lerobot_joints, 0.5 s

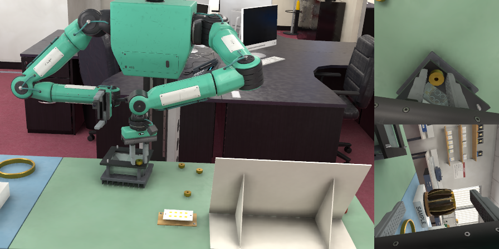R joints 14 48 -97 138 -82 -95 1, 319 -168 180, 100 0 0, 0 0 100, 110. L joints 80 23 -102 97 -101 75 -73, 544 48 103, 0 0 -100, 50 -86 0, 31. Torso joints 779. Base. Camera 2004 375 805, -93 -11 -35, -13 99 4
{"right_j1.pos": 13.9, "right_j2.pos": 48.4, "right_j3.pos": -97.2, "right_j4.pos": 138.4, "right_j5.pos": -81.5, "right_j6.pos": -94.6, "right_j7.pos": 0.7, "right_grip.pos": 100, "left_j1.pos": 80.3, "left_j2.pos": 23.3, "left_j3.pos": -102.4, "left_j4.pos": 97.2, "left_j5.pos": -101.2, "left_j6.pos": 75.2, "left_j7.pos": -73.4, "left_grip.pos": 29, "t1.pos": 779.2, "forward.pos": 0.0, "left.pos": 0.0, "turn_left.pos": 0.0}

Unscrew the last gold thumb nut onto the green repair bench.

{"right_j1.pos": 13.9, "right_j2.pos": 48.4, "right_j3.pos": -97.2, "right_j4.pos": 138.2, "right_j5.pos": -81.6, "right_j6.pos": -94.6, "right_j7.pos": 1.0, "right_grip.pos": 100, "left_j1.pos": 82.8, "left_j2.pos": 22.8, "left_j3.pos": -106.0, "left_j4.pos": 97.2, "left_j5.pos": -99.2, "left_j6.pos": 72.3, "left_j7.pos": -134.1, "left_grip.pos": 0, "t1.pos": 780.6, "forward.pos": -0.1, "left.pos": 0.0, "turn_left.pos": 0.0}
